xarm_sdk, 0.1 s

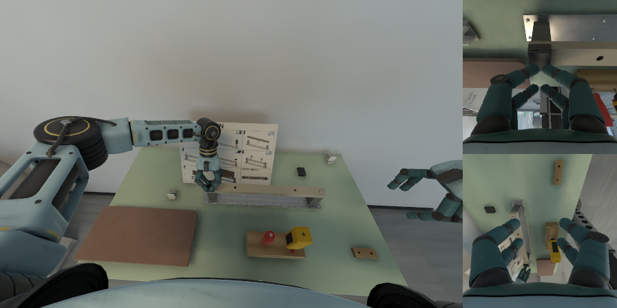R 302 -430 311, 0 17 -99, -100 0 0, 58, tips 18 -37 130, 19 37 131, -19 37 131, -19 -37 131. L 402 103 145, -41 2 -91, -1 -100 -2, 4, tips 19 11 130, 19 -9 129, -19 -9 129, -19 10 129. Base. Camera 129 2 680, 63 3 -78, 5 -100 0
right.set_servo_cartesian([301.8, -429.6, 311.3, 180.0, 9.8, -90.0])
right.set_gripper_position(442)
right.move_thumb(18.1, -37.2, 130.4)
right.move_index(18.6, 37.1, 130.6)
right.move_middle(-18.6, 37.0, 130.8)
right.move_ring(-18.6, -37.1, 130.9)
left.set_servo_cartesian([401.9, 102.5, 144.9, -178.9, 24.4, -0.3])
left.set_gripper_position(32)
left.move_thumb(18.6, 11.4, 129.9)
left.move_index(18.6, -8.9, 129.0)
left.move_middle(-18.6, -9.4, 129.5)
left.move_ring(-18.6, 9.7, 129.4)
base.move(0.0, 0.0, 0.0)

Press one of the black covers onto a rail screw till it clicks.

right.set_servo_cartesian([301.8, -429.7, 311.2, 180.0, 9.8, -90.0])
right.set_gripper_position(445)
right.move_thumb(18.2, -37.3, 130.4)
right.move_index(18.6, 37.3, 130.5)
right.move_middle(-18.6, 37.0, 130.7)
right.move_ring(-18.6, -37.5, 130.9)
left.set_servo_cartesian([401.8, 102.5, 137.6, -178.9, 24.4, -0.3])
left.set_gripper_position(97)
left.move_thumb(18.6, 14.4, 131.1)
left.move_index(18.6, -14.7, 131.0)
left.move_middle(-18.6, -14.4, 131.2)
left.move_ring(-18.6, 13.9, 131.0)
base.move(-0.1, -0.1, 0.0)
